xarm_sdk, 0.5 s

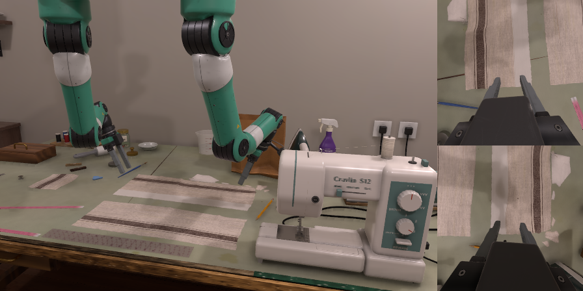R 332 -213 97, 6 38 -92, 100 -3 5, 44. L 309 263 91, 9 -37 -92, -99 -11 -5, 44. Base. Camera -778 -479 530, 92 30 -26, 31 -95 1
right.set_servo_cartesian([332.2, -212.7, 97.1, 176.7, -22.1, 89.6])
right.set_gripper_position(465)
left.set_servo_cartesian([308.9, 262.5, 90.9, -176.7, -22.4, -85.1])
left.set_gripper_position(462)
base.move(0.0, 0.0, 0.0)

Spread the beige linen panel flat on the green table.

right.set_servo_cartesian([228.9, -219.9, 54.1, 177.0, -21.9, 94.9])
right.set_gripper_position(380)
left.set_servo_cartesian([198.3, 254.7, 53.9, -176.5, -22.4, -87.5])
left.set_gripper_position(409)
base.move(0.2, -0.1, 0.0)
